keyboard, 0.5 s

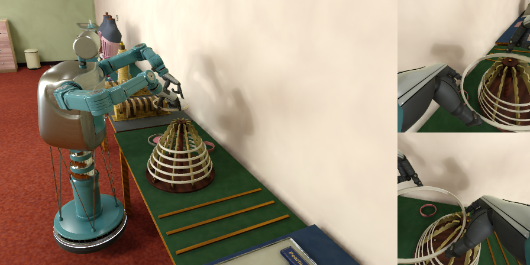R -124 575 1454, 0 94 34, 100 0 -1, 66, tips 15 -11 122, 16 98 126, 6 43 74. L -124 576 1632, -1 94 -33, -100 -1 1, 70, tips 14 11 122, 15 -105 124, 6 -43 75. Base. Camera 950, 2 44 90, 100 -4 0

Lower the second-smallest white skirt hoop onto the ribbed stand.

R> d38 f16 s84 x15 thumb 1 1 0 L> d38 f15 s85 x3 thumb 1 0 1 index 2 -2 -1
